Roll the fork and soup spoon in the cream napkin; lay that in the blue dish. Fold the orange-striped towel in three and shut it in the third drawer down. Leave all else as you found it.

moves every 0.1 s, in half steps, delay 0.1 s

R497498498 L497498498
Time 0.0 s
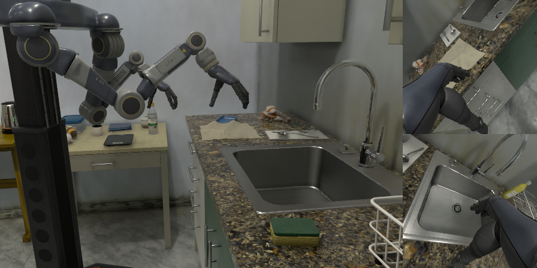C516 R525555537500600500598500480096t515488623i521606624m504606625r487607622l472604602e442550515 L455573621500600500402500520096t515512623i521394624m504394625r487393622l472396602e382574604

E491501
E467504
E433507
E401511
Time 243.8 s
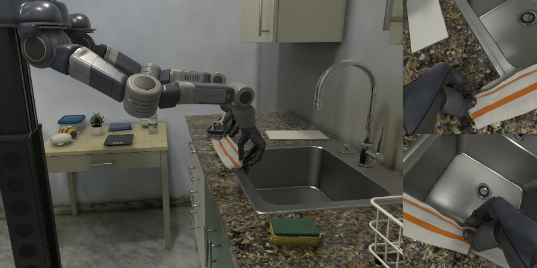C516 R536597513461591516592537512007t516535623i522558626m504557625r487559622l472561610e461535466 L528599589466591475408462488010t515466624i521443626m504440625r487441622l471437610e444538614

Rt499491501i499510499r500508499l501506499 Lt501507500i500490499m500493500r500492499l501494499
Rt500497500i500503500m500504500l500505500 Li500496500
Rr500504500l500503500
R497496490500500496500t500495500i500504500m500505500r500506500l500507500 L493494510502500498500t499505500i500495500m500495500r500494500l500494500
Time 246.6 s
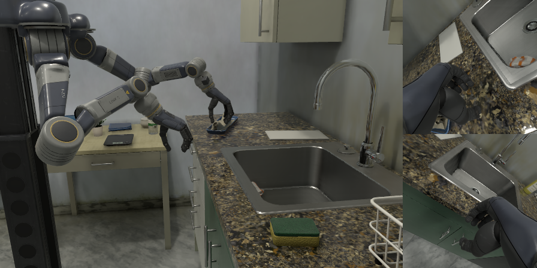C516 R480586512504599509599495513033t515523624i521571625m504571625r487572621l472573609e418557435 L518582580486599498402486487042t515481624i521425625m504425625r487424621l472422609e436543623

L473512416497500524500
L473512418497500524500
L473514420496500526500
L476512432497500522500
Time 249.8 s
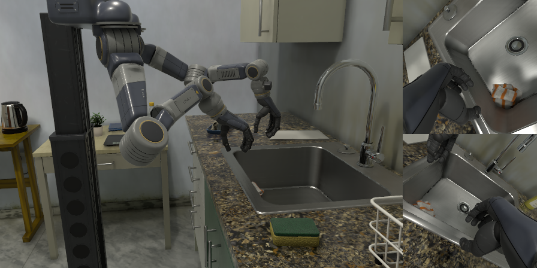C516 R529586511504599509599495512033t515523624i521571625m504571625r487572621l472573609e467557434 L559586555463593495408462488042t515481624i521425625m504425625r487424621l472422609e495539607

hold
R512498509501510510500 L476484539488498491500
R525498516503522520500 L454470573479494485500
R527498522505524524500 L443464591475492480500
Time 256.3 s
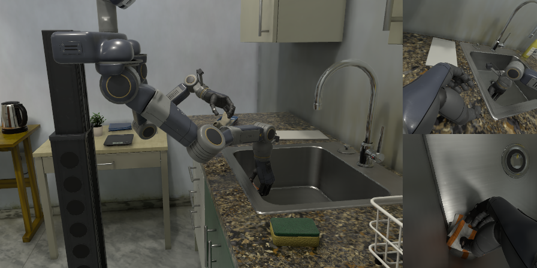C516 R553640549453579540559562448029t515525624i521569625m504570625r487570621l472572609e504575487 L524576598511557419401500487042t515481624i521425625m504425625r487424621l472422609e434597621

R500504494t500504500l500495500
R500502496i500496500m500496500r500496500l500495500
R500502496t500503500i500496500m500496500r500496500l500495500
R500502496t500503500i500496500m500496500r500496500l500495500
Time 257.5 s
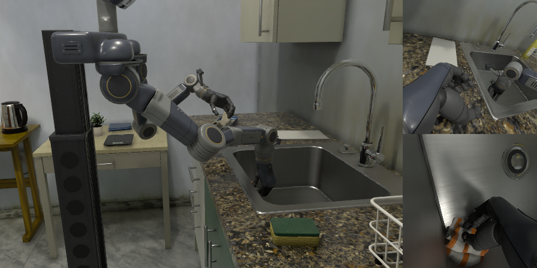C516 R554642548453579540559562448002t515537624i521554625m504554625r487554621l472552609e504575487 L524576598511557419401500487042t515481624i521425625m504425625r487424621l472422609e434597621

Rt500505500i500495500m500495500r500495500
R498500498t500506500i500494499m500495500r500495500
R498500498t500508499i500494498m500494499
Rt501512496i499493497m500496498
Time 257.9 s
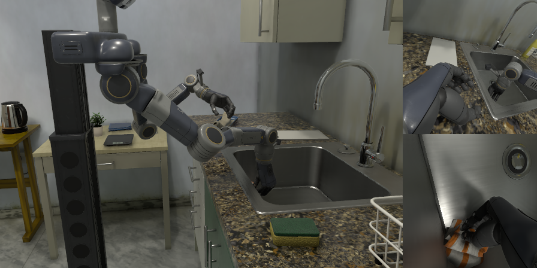C516 R554643547453579540559562448000t515537626i522552626m504551627r487548622l472549609e504575487 L524576598511557419401500487042t515481624i521425625m504425625r487424621l472422609e434597621

Rt503526490i498486495m500493496
R498498498t505537482i497480491m501490493
R502488494t505538480i497479490m501488493
R504478492t506537481
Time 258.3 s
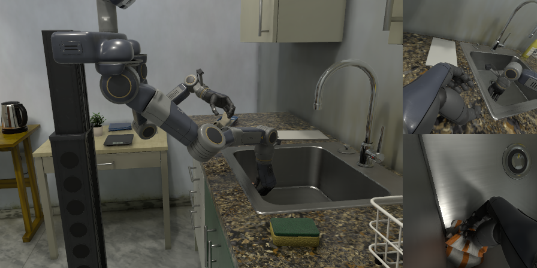C516 R554642547453579540559562448000t513540625i522550626m504552626r487547622l472549609e504575487 L524576598511557419401500487042t515481624i521425625m504425625r487424621l472422609e434597621

R507474490m501488494
R507472490
R507474490
R507474490
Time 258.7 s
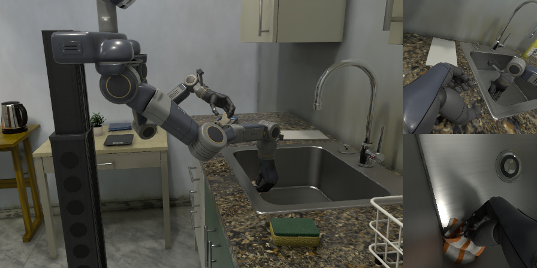C516 R556636545453579540559561448000t512541624i521549625m502552627r487547622l472549609e505573485 L524576598511557419401500487042t515481624i521425625m504425625r487424621l472422609e434597621

R507474490e510486493
R506474492e510484493
R502484494
hold
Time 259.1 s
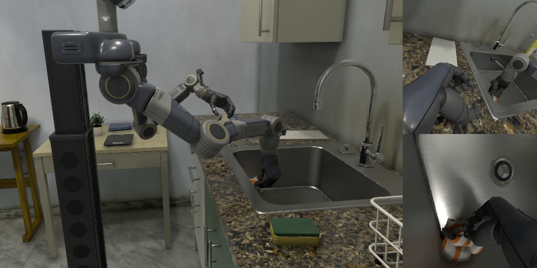C516 R557632544453579540559561448000t512541624i521549625m502552627r487547622l472549609e507571484 L524576598511557419401500487042t515481624i521425625m504425625r487424621l472422609e434597621

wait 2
R498494498 L498494498
R498484498e500484502 L498484498e502484502
R498468498e500466504 L498468498e502466500
R498456498e500456502 L498456498e502456502
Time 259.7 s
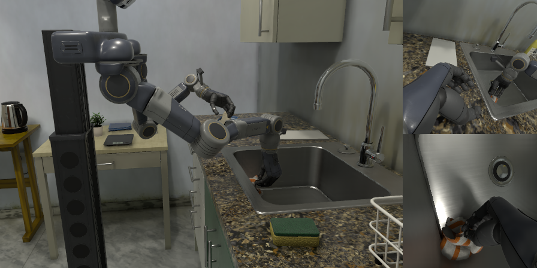C516 R557629544453579540559562448000t512541624i521549625m502552627r487547622l472549609e507568484 L524573598510557419401500487042t515481624i521425625m504425625r487424621l472422609e434593621

R498446498e502454500 L496448498e506454508
R498450498e502456502 L498450498e506456508
R498456500e502458502 L498456498e504458504
R498462500e500460504 L498460498e502460502
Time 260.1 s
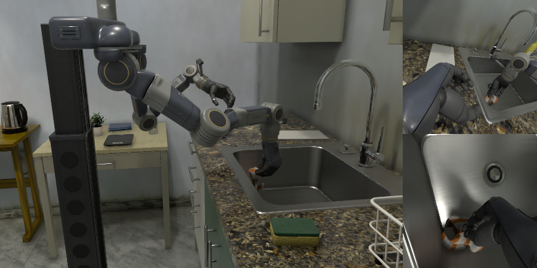C516 R557619544453579540559561448000t512541624i521549625m502552627r487547622l472549609e507559483 L524563598510557419401500487042t515481624i521425625m504425625r487424621l472422609e435584622

R498460498e500460502 L498460498e502460500
R498460498e500458502 L498460498e502458500
R498460498e502458502 L498460498e502458500
R498466498e500460504 L498466500e500462496
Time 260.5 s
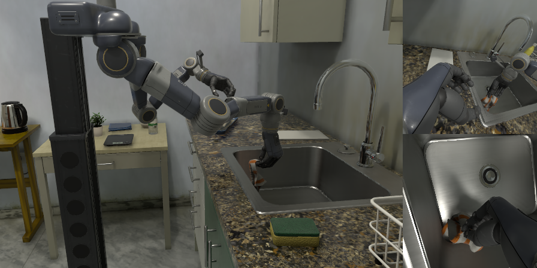C516 R557610544453579540559562448000t512541624i521549625m502552627r487547622l472549609e507550484 L524554598510557419401500487042t515481624i521425625m504425625r487424621l472422609e434575622

R498480498e500470504 L498480498e498472492
hold
hold
hold
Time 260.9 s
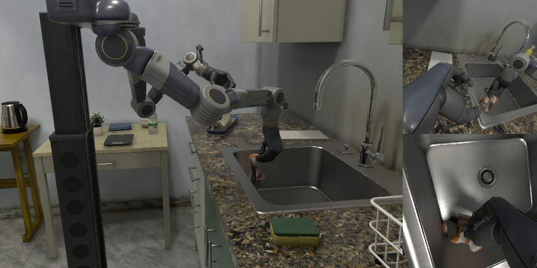C516 R557607544453579540559562448000t512541624i521549625m502552627r487547622l472549609e506546484 L524551598511557419401500487042t515481624i521425625m504425625r487424621l472422609e434572621

hold
hold
R496464496496492492500 L497506490498500500500
R494430496491484483500 L499514484496498500500
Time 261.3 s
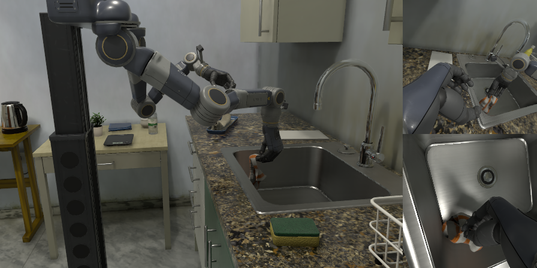C516 R557606544453579539560561448000t512541624i521549625m502552627r487547622l472549609e507546483 L524551598511557419401500487042t515481624i521425625m504425625r487424621l472422609e434572620

R494418494489480481500 L501516480494496498500
R496420494489480481500 L501516480494496498500
R496422496489482481500e515472487 L501518480494496500500
R496422496489482481500e517468487 L501518480494498500500
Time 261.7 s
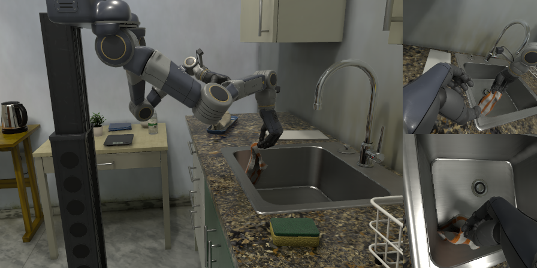C516 R557589543461588526575547454000t512541624i521549625m502552627r487547622l472549609e509542479 L525555593513553416401500485042t515481624i521425625m504425625r487424621l472422609e432575613

R494422496489480483500e517468491 L501518480494498498500
R492422496489480483500e514468493 L501516480494496498500
R492422494491482481500e514468493 L501516482494496500500
R492422494491482481500e514466493 L501516482494496500500t500502500i500499500m500499500r500499500l500499500
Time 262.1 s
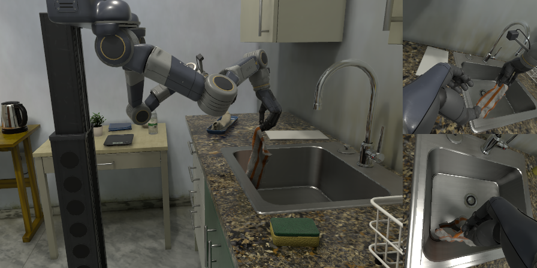C516 R557572541471595514587532462000t512542624i521549625m502552627r487547622l472549609e512535477 L526559589515549414402500483042t515481624i521425625m504425625r487424621l472422609e430577605

R492422496491482483500e516462499 L501516482494498498500
R490422497491484485500e514462499 L501516482496498498500
R488424497493484488500e512464499 L501516482496498500500
R488424497493484488500e512460497 L501516482494496500500
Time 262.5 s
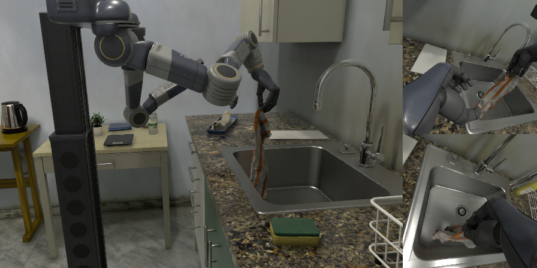C516 R556556540482598504594518472000t512542624i521549625m502552627r487547622l472549609e515527476 L527563586518545413402501481044t515483624i521424625m504424625r487424621l472422609e429578598

R488422495493486486500e512452493 L499516482494496500500
R488422495493486486500e513434485 L499516482494498498500
R488424495493484486500e511418481 L501516482494498498500
R488424495493484486500e507410480 L501516482496498500500
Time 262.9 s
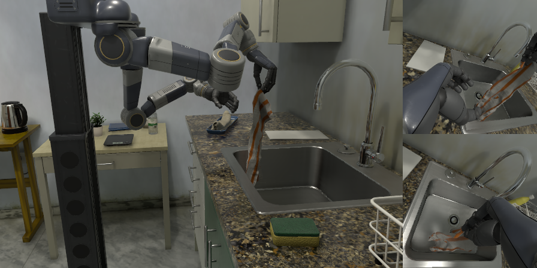C516 R554539539493600497598507483000t513542624i521549625m502552627r487547622l472549609e518513473 L527566582520541411402501479044t515483624i521424625m504424625r487424621l472422609e427579591

R486424497493484486500e501410480 L501516484496498500500e495500476
R486424497493484486500e493410482 L501514484494496498500e494494470
R486424495493484486500e487406481 L501516482494496498500
R486426495493484488500e485424485 L499516484494496500500
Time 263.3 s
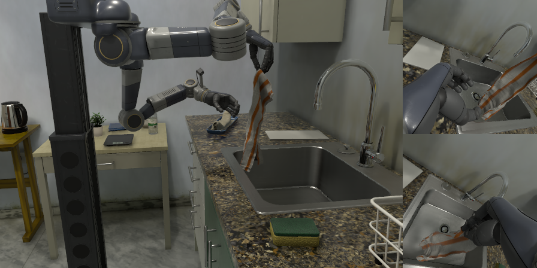C516 R552523538505599491600495495000t513542624i521549625m502552627r487547622l472549609e517492468 L528570578522537410403501476044t515483624i521424625m504424625r487424621l472422609e426579584

R488422495493484488500e486444491 L499516482494498500500
R488424495495486486500e488460493 L501516484496498500500
R488424497493486486500e488462493 L503516484496498498500e493498484
R488430497493486486500e486464495 L501514484496498498500e493498486
